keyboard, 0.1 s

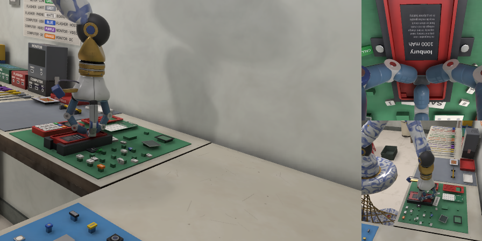R -198 245 714, 2 100 0, -43 0 90, 14, tips 0 -15 133, 12 7 133, -14 8 132. Base. Camera 1122, 3 24 97, 99 -13 0

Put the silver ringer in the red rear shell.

> thumb 0 -2 0 index 2 1 0 middle -2 1 1
